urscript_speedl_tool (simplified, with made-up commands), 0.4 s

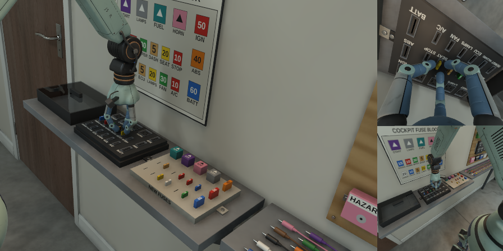R -152 494 949, 0 100 0, -70 0 71, 21, tips 0 -19 147, 16 9 147, -16 9 146. Base. Camera 552, 5 44 90, 99 -11 0

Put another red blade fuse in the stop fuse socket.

speedl(in_tool([-0.001, -0.030, -0.026, 0.00, 0.00, 0.00]), a=5)
rq_move(216)
set_thumb([0.000, 0.000, 0.000])
set_index([0.003, 0.000, 0.000])
set_middle([0.000, 0.000, 0.000])
set_base([0.000, 0.000, 0.000])
